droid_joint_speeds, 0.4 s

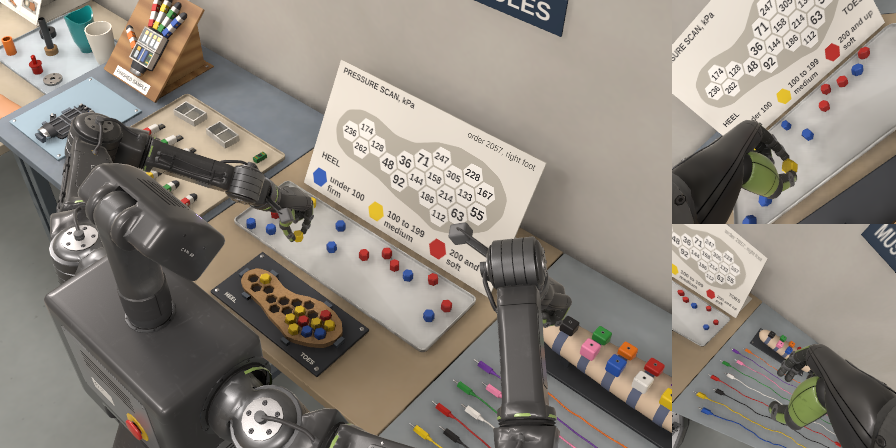R joints 109 73 -79 111 -90 93 -139, 423 -332 360, -18 3 -98, 98 -2 -18, 38, tips 15 21 124, 24 73 125, 6 73 125, -10 40 66, -21 39 59. L joints 87 58 -113 103 45 -43 66, 519 274 66, -1 0 -100, -100 7 1, 7, tips 15 -30 125, 15 -61 126, 7 -44 69, -10 -41 61, -21 -40 56. Torso joints 468. Base. Camera -285 -708 1373, 48 51 -71, 70 -71 -4

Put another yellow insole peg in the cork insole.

[0.00, 0.00, 0.00, -0.01, 0.00, 0.00, 0.00, 0.61, 0.000, 0.000, 0.000, 0.000, 0.000, 0.000, 0.000, 0.000, 0.000, 0.000, 0.000, 0.000, 0.000, 0.000, 0.000, -0.20, -0.02, 0.10, 0.75, -0.55, -0.68, 0.73, 1.00, 0.000, 0.000, 0.000, 0.000, 0.000, 0.000, 0.000, 0.000, 0.000, 0.000, 0.000, 0.000, 0.000, 0.000, 0.000, -0.001, 0.000, 0.000, 0.000]
